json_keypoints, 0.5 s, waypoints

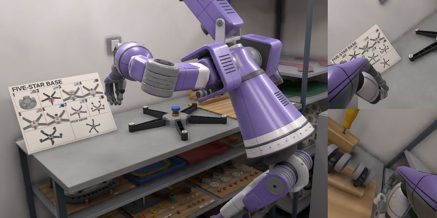R 382 -752 78, 1 -13 -99, 91 -41 6, 10, tips 18 29 107, 18 63 108, 7 45 63, -10 42 56. L 380 338 222, 0 0 -100, -97 24 0, 0, tips 14 -41 123, 22 -50 125, 4 -50 125, -13 -51 122. Base. Camera -612 1219 582, 63 -72 -29, -76 -64 -4
{"right": {"points": [381.0, -735.4, 197.0, 368.2, -745.4, 77.2, 395.2, -757.6, 79.0], "thumb": [17.7, 29.2, 106.9], "index": [17.7, 62.8, 108.3], "middle": [6.6, 44.9, 62.9], "ring": [-9.8, 42.2, 56.1]}, "left": {"points": [380.0, 337.7, 342.3, 370.2, 340.3, 222.3, 389.6, 335.6, 222.3], "thumb": [14.0, -41.2, 123.2], "index": [21.7, -50.2, 125.4], "middle": [4.2, -49.7, 125.0], "ring": [-13.0, -51.1, 121.7]}, "base": [0.0, 0.0, 0.000]}

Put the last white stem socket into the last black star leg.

{"right": {"points": [402.1, -706.5, 337.7, 395.2, -718.8, 218.1, 414.0, -725.5, 219.4], "thumb": [17.5, 32.6, 104.9], "index": [18.8, 56.2, 105.3], "middle": [6.6, 45.0, 62.9], "ring": [-9.7, 41.4, 56.6]}, "left": {"points": [380.1, 337.8, 342.2, 370.3, 340.3, 222.2, 389.7, 335.6, 222.2], "thumb": [14.9, -43.5, 122.5], "index": [21.3, -47.6, 124.7], "middle": [4.3, -48.6, 124.4], "ring": [-13.0, -51.0, 121.7]}, "base": [-0.1, 0.0, 0.000]}
